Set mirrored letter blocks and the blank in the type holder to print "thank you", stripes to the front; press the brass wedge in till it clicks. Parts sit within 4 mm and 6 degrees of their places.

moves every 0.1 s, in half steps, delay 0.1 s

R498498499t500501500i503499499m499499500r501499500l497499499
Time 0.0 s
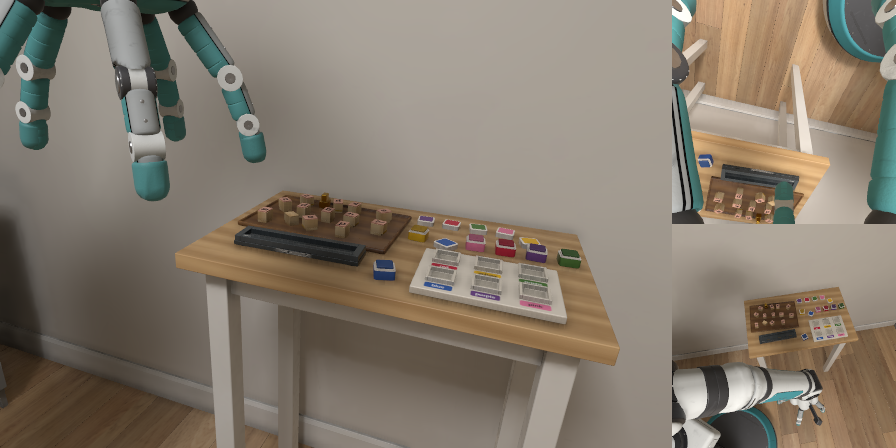C521 R465519328500600500447500585158t500410647i585472647m553573647r447573647l415472647e402377337

Rt500503500i512496493m497496501r503496501l488496493
Rt500525507i513496493m491487505r509487505l487496493
Rt500525506i513496492m491487504r509487504l487496492
Rt500522505i512496492m491487504r509487504l488496492
Rt500512501i511497492m490487502r510487502l489497492
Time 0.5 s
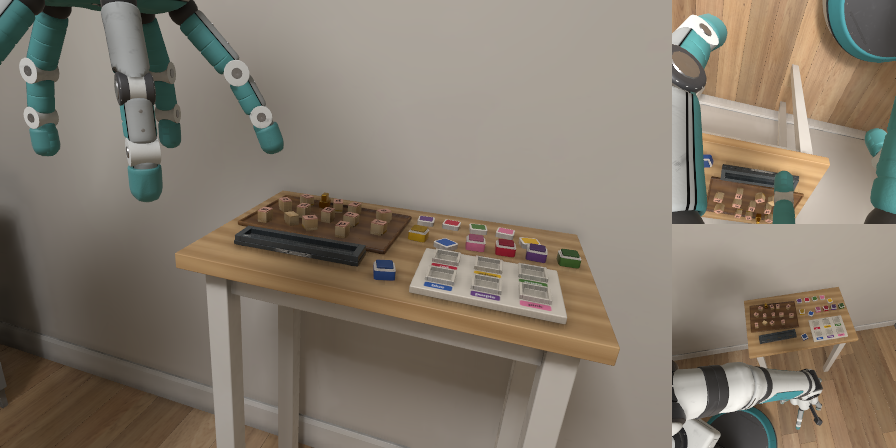C521 R466519328500600500447500585124t500436653i601467638m543559651r457559651l399467638e403377337

Rt500508500i510497492m490487502r510487502l490497492
Rt500505499m490487501r510487501
Rt500506499m491487500r509487500
Rt500508498i502499498m491487499r509487499l498499498
Rt500509497m491487498r509487498
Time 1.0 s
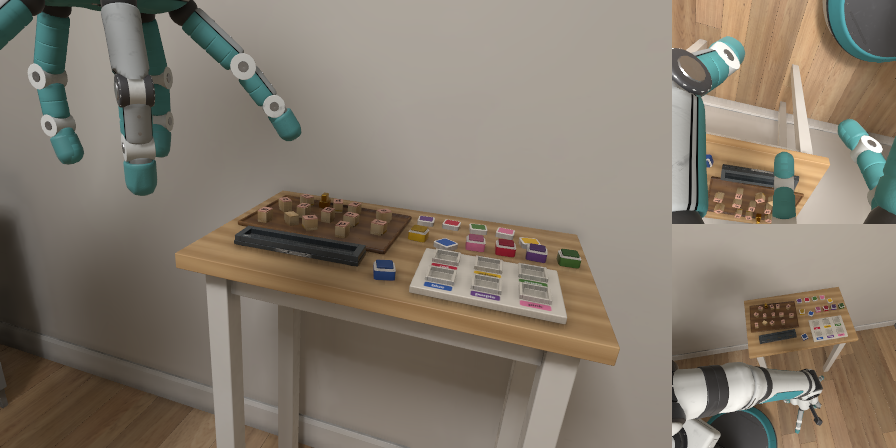C521 R466519328500600500447500585083t500448652i611464630m529539653r471539653l389464630e403377337

Rt500509496m491488498r509488498
Rt500510496m492490498r508490498
Rt500507497m493491498r507491498
Rm494491498r506491498
Rm494491498r506491498
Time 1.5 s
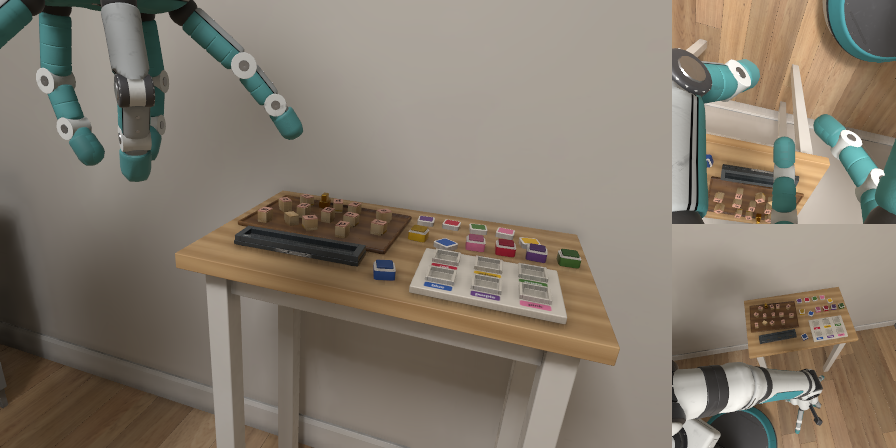C521 R466519328500600500447500585046t500461647i612464629m516522649r484522649l388464629e402377337

R496498500m494491498r506491498
Rm494492498r506492498
Rr504495498
hold
R498498499
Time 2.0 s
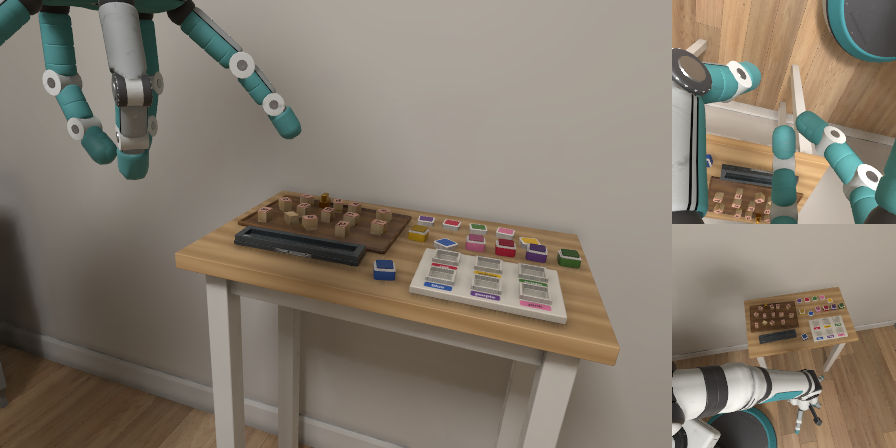C521 R465519328500600500447500585031t500461647i612464629m510513647r490513647l388464629e402377337

B501500500
B506497503
B514491508
B524486513
B533481518
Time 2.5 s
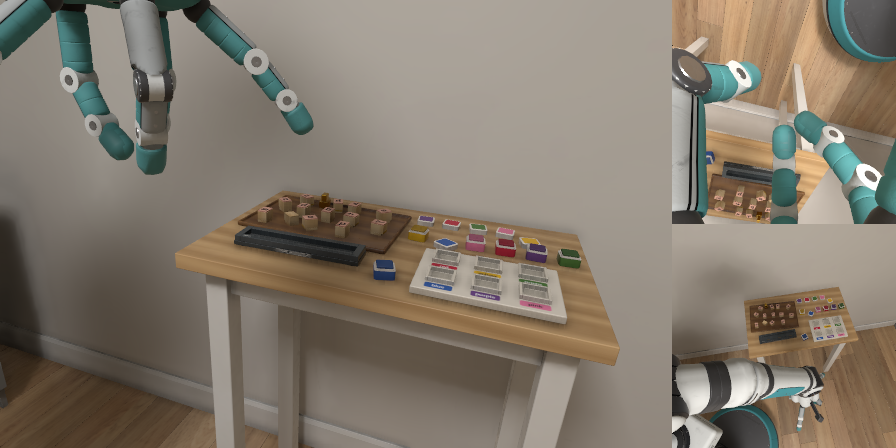C521 R471518331500600500445500584031t500461647i612464629m509513647r490513647l388464629e409377339

B540477522
B545474525
B549472526
B551472527
B550472527
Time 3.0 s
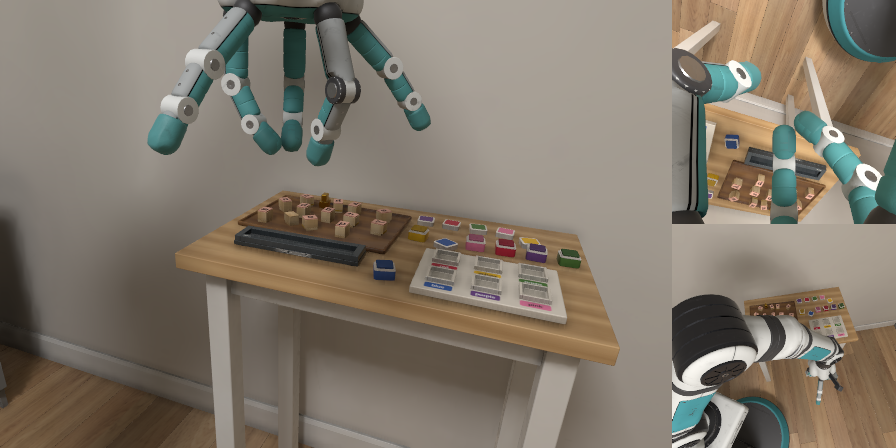C521 R500519345500600500438500578031t500461647i612464629m509513647r490513647l388464629e436377347

B547473526
B543476524
B537479520
B529483516
B519489511
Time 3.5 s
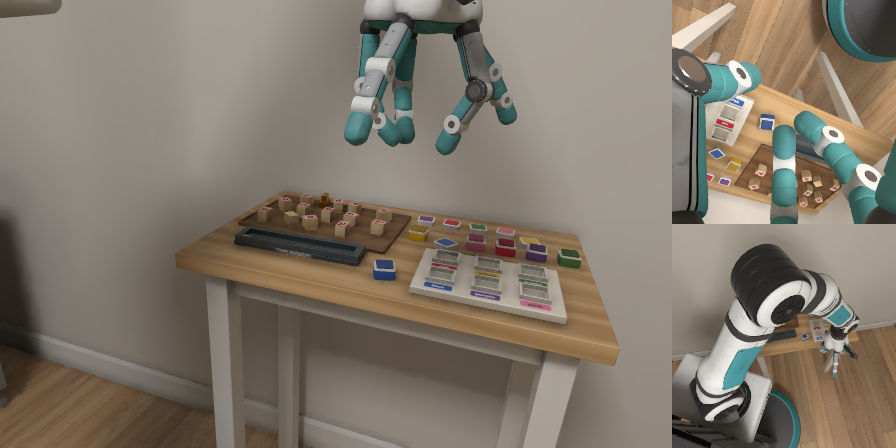C521 R525519360500600500431500572031t500461647i612464629m509513647r490513647l388464629e460376356

B510495506
hold
hold
hold
hold
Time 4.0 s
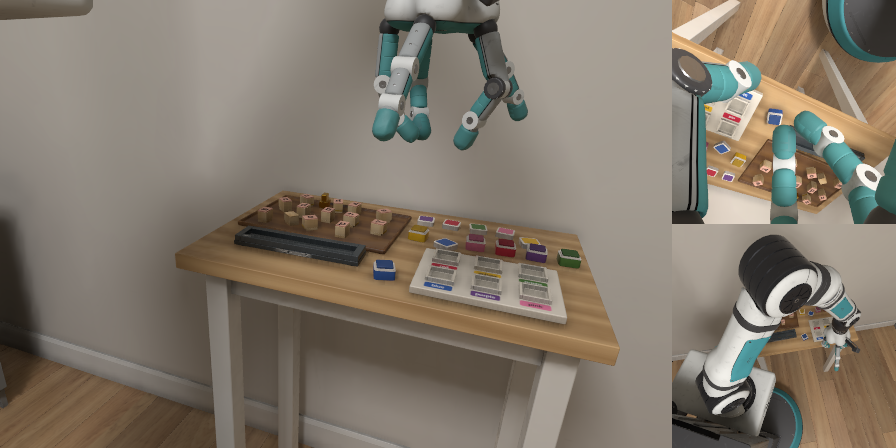C521 R526519361500600500431500572031t500461647i612464629m509513647r490513647l388464629e462376358

hold
hold
hold
R498500503
R493510528500498500500
R489522558500494500500
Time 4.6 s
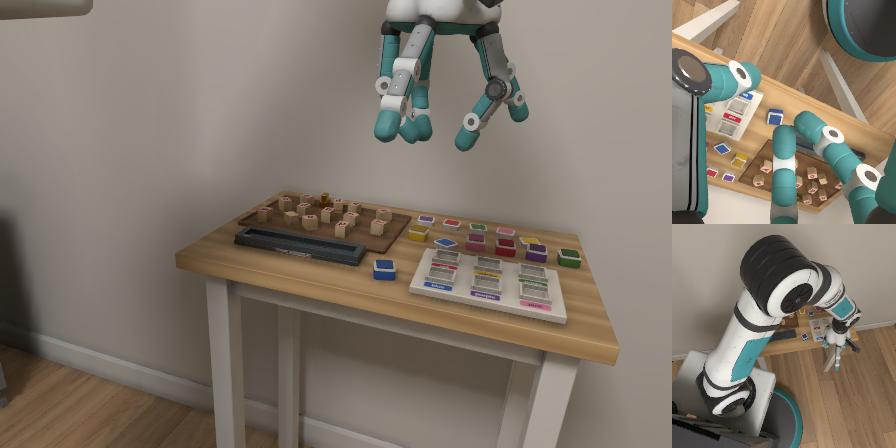C521 R526519363500600500431500572031t500461647i612464629m509513647r490513647l388464629e463377359

R484530581500492500500
R484534590500492500500
R483534592501492498500
R483534592501492498500
R483534592501490498500
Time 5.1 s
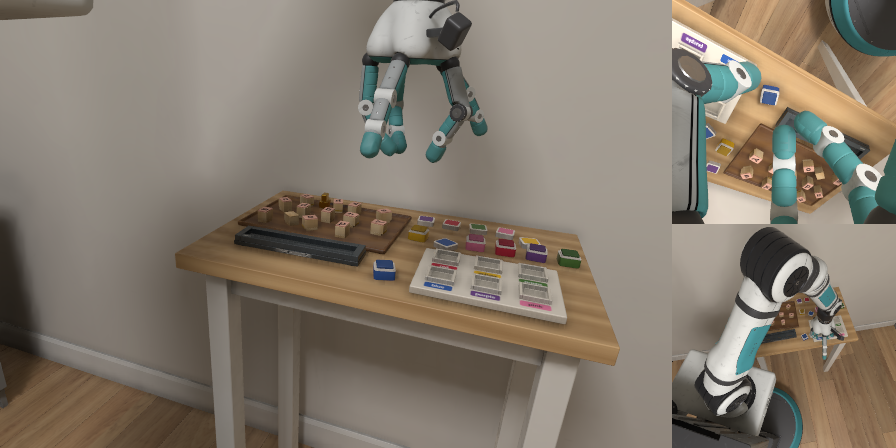C521 R522528385500600499426501567031t500461647i612464629m509513647r490513647l388464629e467382371

R481534591502488501500
R484534590502490501500
R484534590501490498500
R484534590501488498500
R483534592503488499500
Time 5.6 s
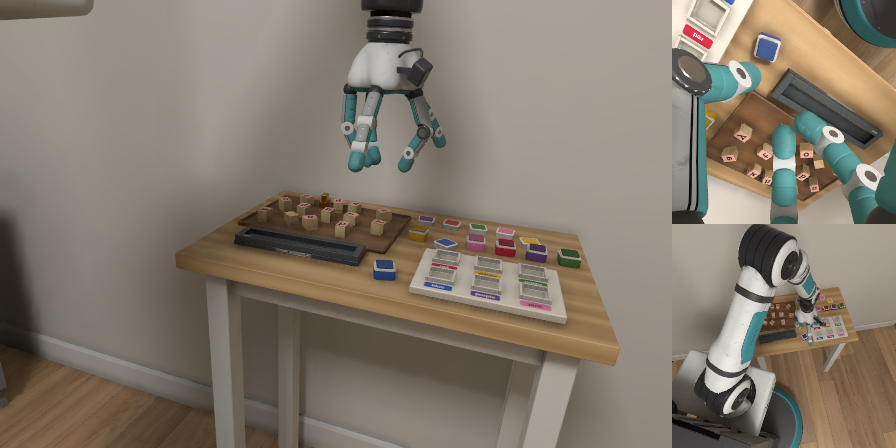C521 R518539413501600499419501558031t500461647i612464629m509513647r490513647l388464629e470390387

R483534592502490501500
R484534590500490500500
R484534590501490498500
R485534591503490499500
R485534591503490499500
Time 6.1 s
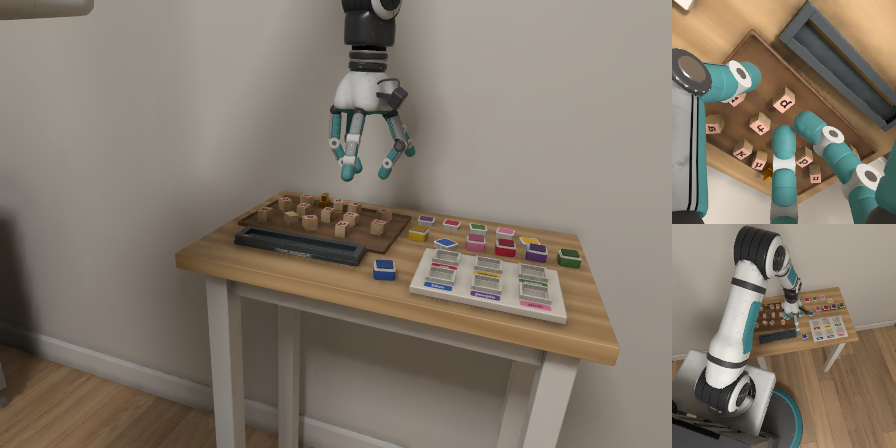C521 R514548436501600499414501551031t500461647i612464629m509513647r490513647l388464629e470401402

R485534589503490499500
R484538586502490501500
R485542580500492500500
R490550552501494498500
R496552526503496499500
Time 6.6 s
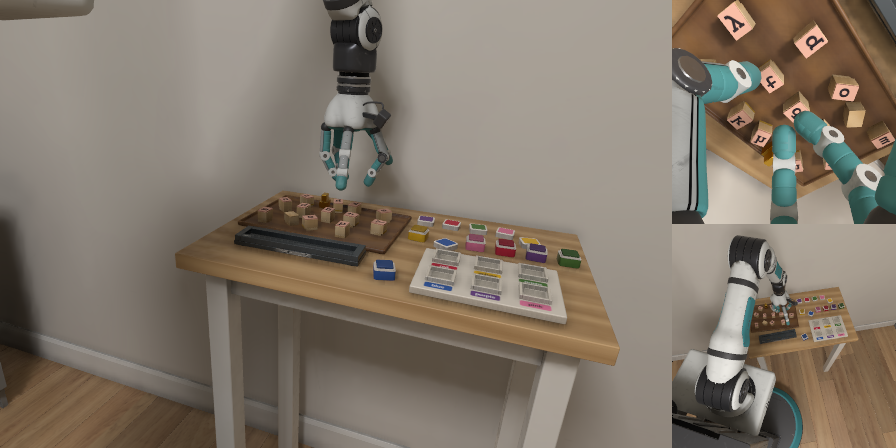C521 R510560460501600499410501543031t500461647i612464629m509513647r490513647l388464629e469416415

R500534504
hold
hold
hold
hold
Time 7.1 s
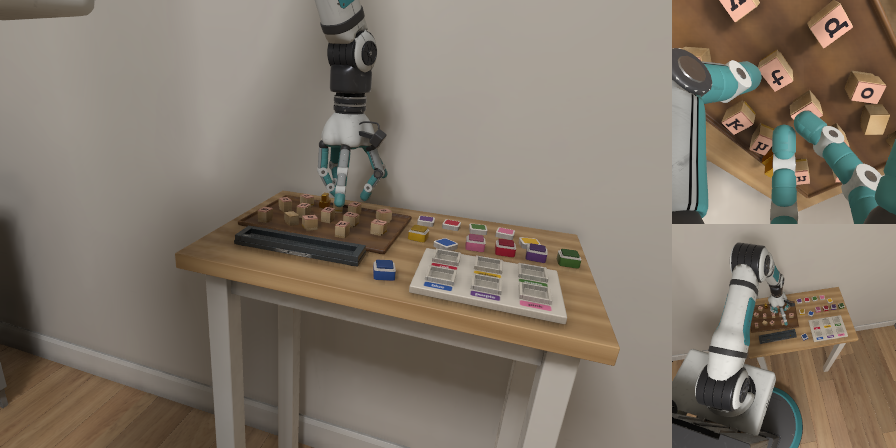C521 R510565461501600500409501542031t500461647i612464629m509513647r490513647l388464629e470420416

hold
hold
R502498497
hold
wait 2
R500512496
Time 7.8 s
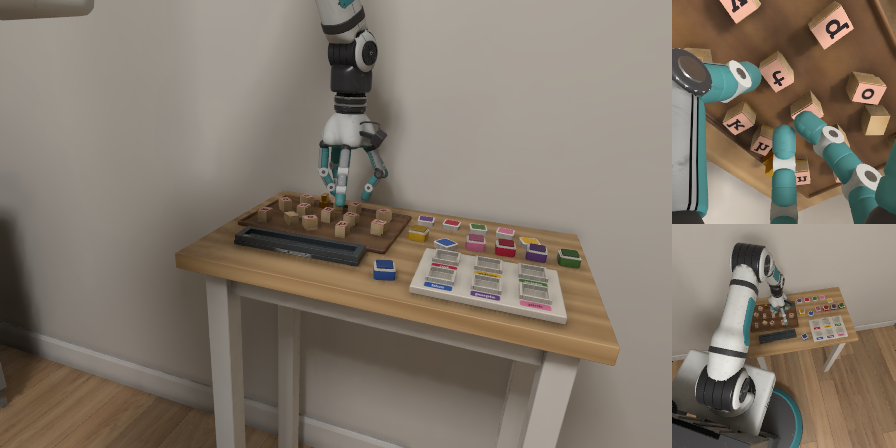C521 R510565461501600500409501542031t500461647i612464629m509513647r490513647l388464629e470420416

R501528494500498500500
R501538494
R502538497
R500532496
R499524497
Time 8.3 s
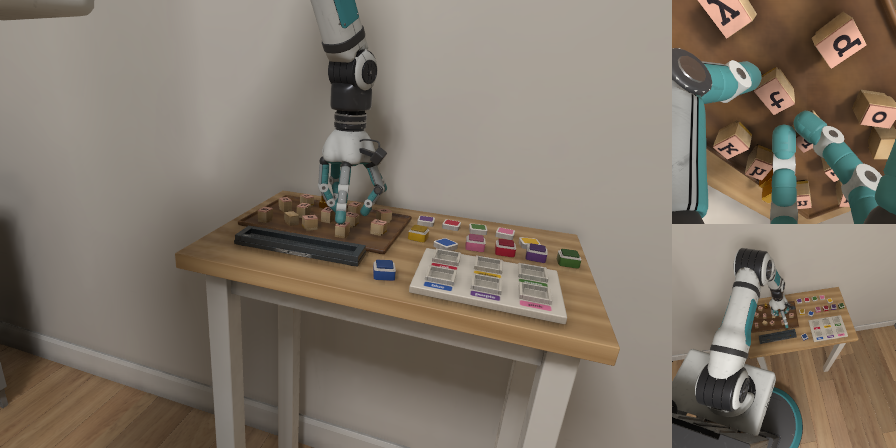C521 R511574461501600500409501541031t500461647i612464629m509513647r490513647l388464629e472427418

R499512497
hold
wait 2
Rt500507501m497495498r503496499
hold
Rt500508500m497495498r503496499
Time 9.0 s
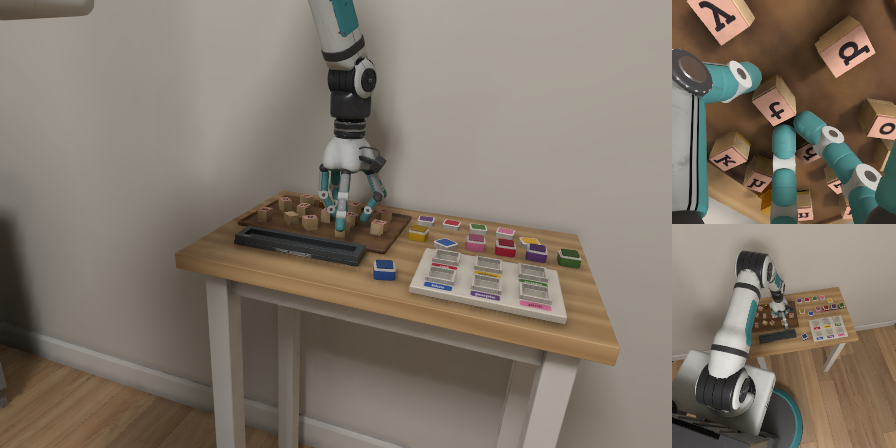C521 R511576461501600500409501541025t500465647i612464629m508511646r492512646l388464629e472429418

Rt500507499m496496498r503496498
Rt500508499m496496498r504495498
Rt500511498m495496498
Rt500512496m495495497r504495497
Rt500514494r505494496
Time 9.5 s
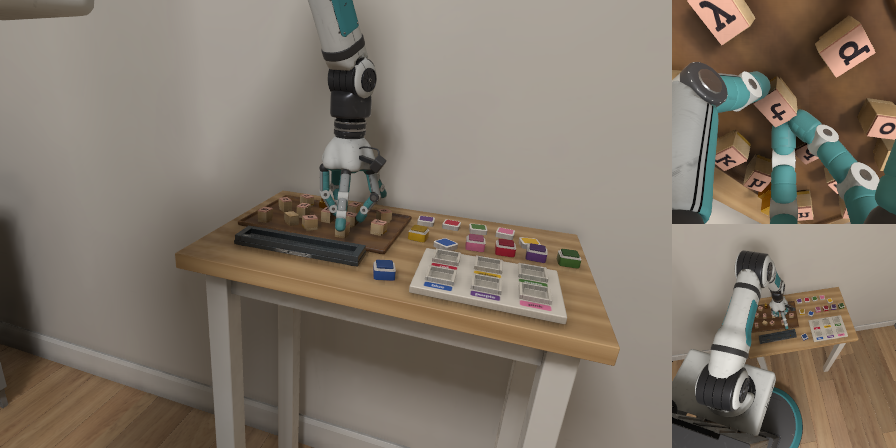C521 R511576461501600500409501541018t500471648i612464629m506509646r493509646l388464629e472428418

R499500497t500512494r505493495
hold
Rt500511495
hold
R499494497
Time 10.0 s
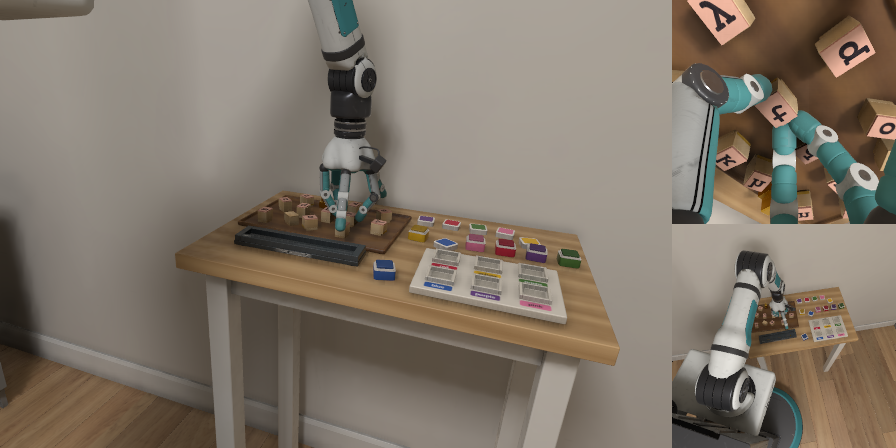C521 R511576461501600500409501541018t500472648i612464629m506510647r493509646l388464629e472429418

R499470497500506500500
R501444494500514500500
R501438479500530500500
R500450465500548500500
R500470453500556500500
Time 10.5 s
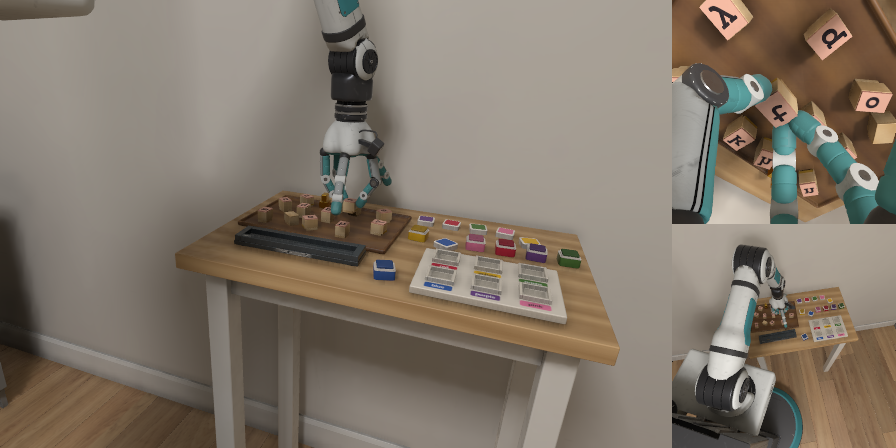C521 R511566458501600499417501556018t500472648i612464629m506510647r493510646l388464629e471418415

R500486444502558501500
R501494443502558501500
R500496444500558500500
R501498447500558500500
R499500446499558502500
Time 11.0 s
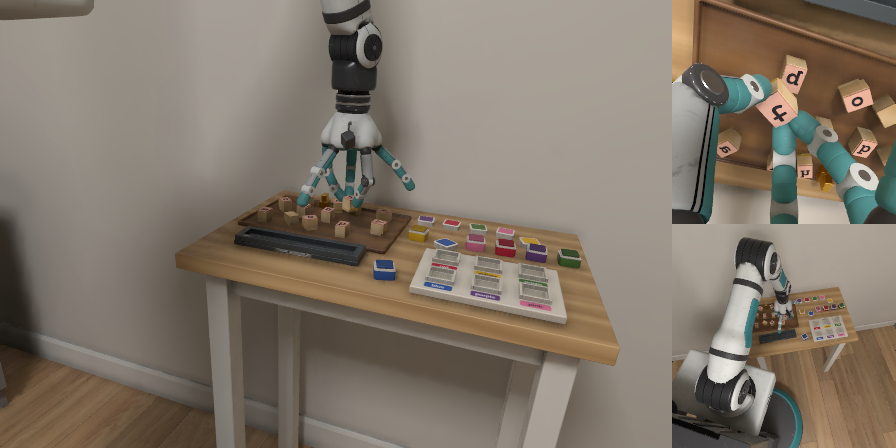C521 R511563444501600500459500591018t500472648i612464629m506510647r493510646l388464629e473412408

R500498444500560500500
R500500442500560500500
R500504437502560501500
R499512439502558501500
R500528456500544500500
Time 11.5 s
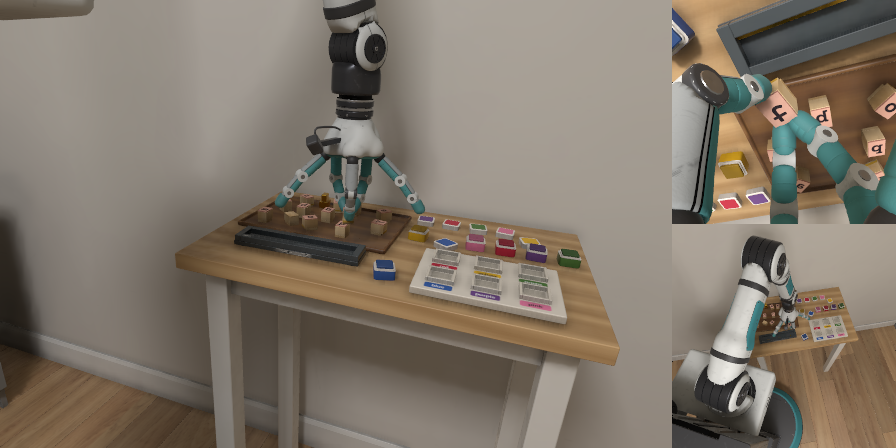C521 R511564427500600501519499598018t500472648i612464629m506510647r493510646l388464629e477409401

R500540477500526500500
R500528493500512500500
hold
hold
hold
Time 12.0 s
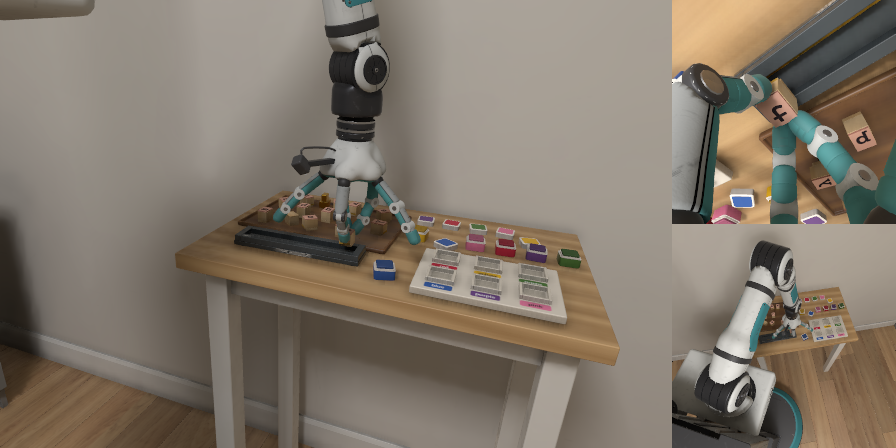C521 R511570425500600501532499595018t500472648i612464629m506510647r493510646l388464629e479413401

hold
hold
R499502497
R500506496503498499500
R503508495503496499500
R502508497
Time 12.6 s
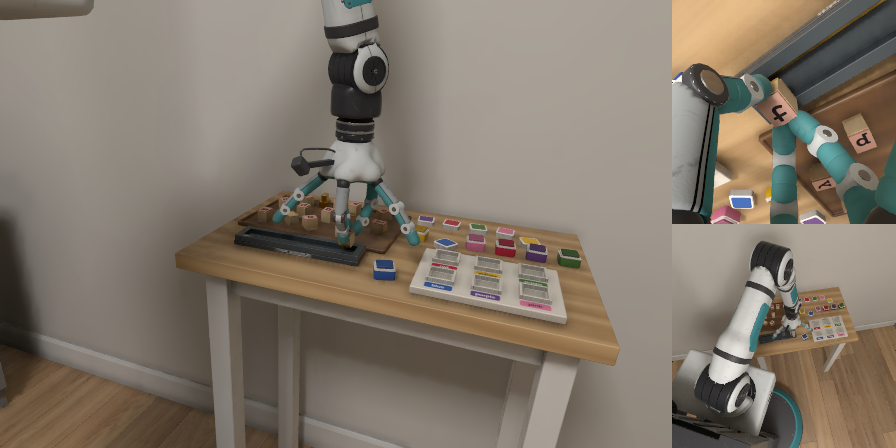C521 R511571424500600502530498595018t500472648i612464629m506510647r493510646l388464629e480414401

R503506499
R503506499
R501506498
R501506498
R504504498
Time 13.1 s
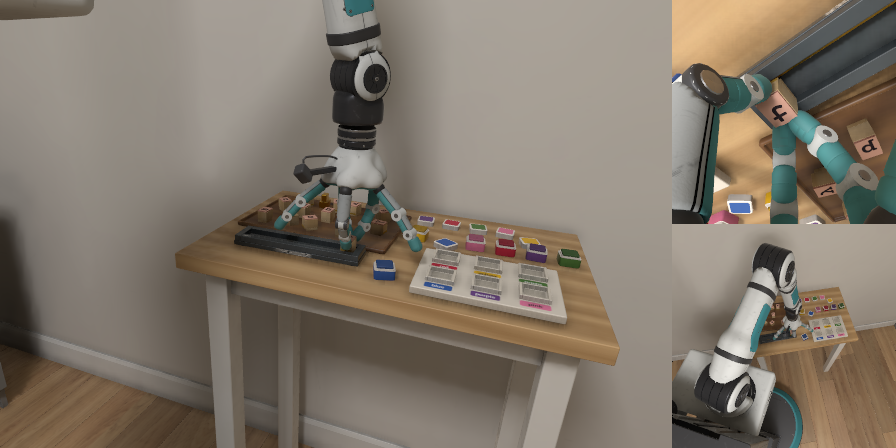C521 R512573424500600502530498596018t500472648i612464629m506510647r493510646l388464629e481416402

R505504496
hold
hold
Rt500493500m502503500r498502500
Rt500495498r498503500
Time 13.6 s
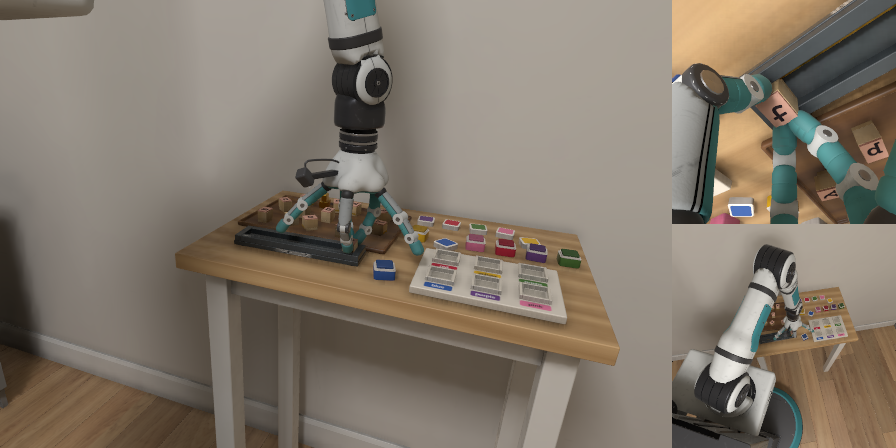C521 R512574424500600502530498595019t500471647i612464629m507510647r493510646l388464629e481417401

Rt500495498m502503500r498503500
Rt500493499m502503500r498503500
Rt500492501m501501500r499501500
Rt500495501
hold
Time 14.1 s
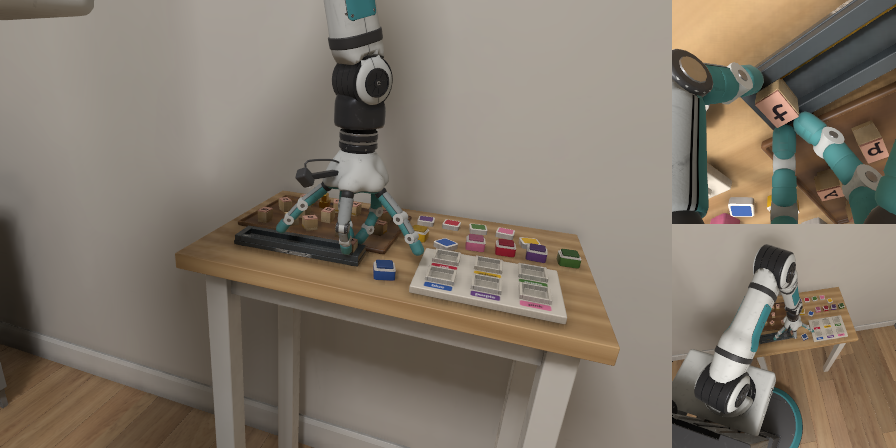C521 R512574424500600502530498596031t500461646i612464629m509513646r491513646l388464629e482417401

Rt500501500
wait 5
R498498499
hold
hold
hold
R499466502
R498438511
R495444544500498500500
